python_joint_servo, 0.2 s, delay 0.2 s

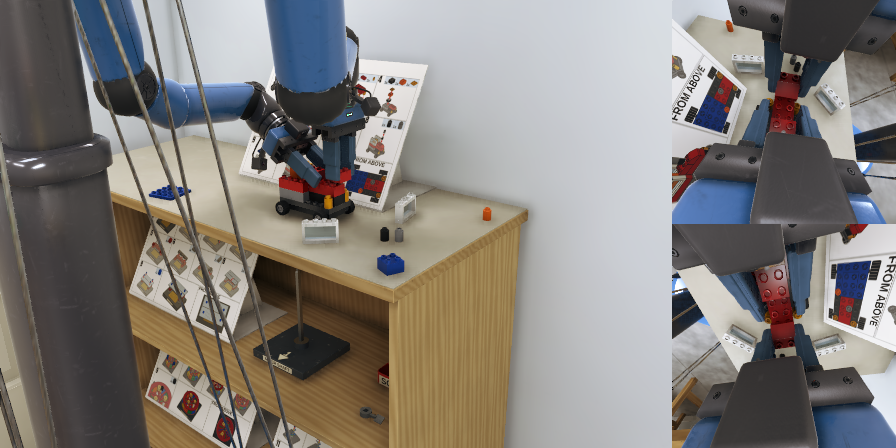R joints -36 16 83 0 -100 -56, 451 51 99, 0 0 -100, 100 2 0, 30. L joints 10 4 78 56 -93 -102, 450 94 83, 2 -84 -54, -100 -2 0, 40. Torso joints 781. Base. Camera -445 -738 458, 69 62 -36, 66 -75 -3
right.servo_j([-0.623, 0.287, 1.448, 0.000, -1.739, -0.969])
right.gripper.move(0.030)
left.servo_j([0.177, 0.069, 1.364, 0.980, -1.623, -1.772])
left.gripper.move(0.040)
torso.move(0.781)
base.move(0.000, 0.000, 0.000)

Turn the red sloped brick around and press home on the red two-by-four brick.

right.servo_j([-0.623, 0.288, 1.453, 0.000, -1.745, -0.934])
right.gripper.move(0.000)
left.servo_j([0.233, 0.073, 1.397, 1.000, -1.696, -1.769])
